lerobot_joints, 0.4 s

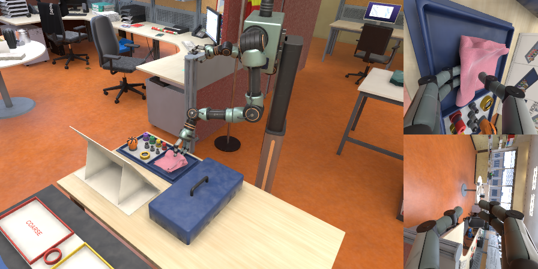R joints -21 23 138 -2 -45 25, 506 -282 371, 95 -1 -31, 31 0 95, 28, tips 0 -23 146, 12 22 146, -12 23 147. L joints -15 4 96 -31 -71 -101, 369 384 40, 20 54 -82, 29 77 57, 27, tips 0 23 145, 12 -21 146, -12 -22 146. Torso joints 931. Base. Camera -67 1513 966, 22 -81 -55, -96 -29 4
{"right_j1.pos": -20.8, "right_j2.pos": 23.4, "right_j3.pos": 137.6, "right_j4.pos": -2.0, "right_j5.pos": -45.2, "right_j6.pos": 24.9, "right_grip.pos": 23, "right_thumb_x.pos": 0.0, "right_thumb_y.pos": -23.3, "right_thumb_z.pos": 145.6, "right_index_x.pos": 11.5, "right_index_y.pos": 21.8, "right_index_z.pos": 146.4, "right_middle_x.pos": -11.5, "right_middle_y.pos": 22.6, "right_middle_z.pos": 147.0, "left_j1.pos": -15.3, "left_j2.pos": 3.8, "left_j3.pos": 95.8, "left_j4.pos": -31.1, "left_j5.pos": -70.7, "left_j6.pos": -101.0, "left_grip.pos": 21, "left_thumb_x.pos": 0.0, "left_thumb_y.pos": 22.5, "left_thumb_z.pos": 145.2, "left_index_x.pos": 11.5, "left_index_y.pos": -21.0, "left_index_z.pos": 146.5, "left_middle_x.pos": -11.5, "left_middle_y.pos": -21.6, "left_middle_z.pos": 146.3, "t1.pos": 931.2, "forward.pos": 0.0, "left.pos": 0.0, "turn_left.pos": 0.0}

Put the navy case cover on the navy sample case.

{"right_j1.pos": -20.6, "right_j2.pos": 22.7, "right_j3.pos": 137.6, "right_j4.pos": -1.9, "right_j5.pos": -45.4, "right_j6.pos": 24.0, "right_grip.pos": 22, "right_thumb_x.pos": 0.0, "right_thumb_y.pos": -23.3, "right_thumb_z.pos": 145.6, "right_index_x.pos": 11.5, "right_index_y.pos": 22.1, "right_index_z.pos": 146.5, "right_middle_x.pos": -11.5, "right_middle_y.pos": 23.3, "right_middle_z.pos": 146.4, "left_j1.pos": -14.4, "left_j2.pos": 11.8, "left_j3.pos": 102.9, "left_j4.pos": -11.4, "left_j5.pos": -81.4, "left_j6.pos": -105.2, "left_grip.pos": 20, "left_thumb_x.pos": 0.0, "left_thumb_y.pos": 22.2, "left_thumb_z.pos": 145.0, "left_index_x.pos": 11.5, "left_index_y.pos": -21.1, "left_index_z.pos": 146.4, "left_middle_x.pos": -11.5, "left_middle_y.pos": -21.2, "left_middle_z.pos": 146.4, "t1.pos": 931.2, "forward.pos": -0.2, "left.pos": 0.0, "turn_left.pos": 0.0}
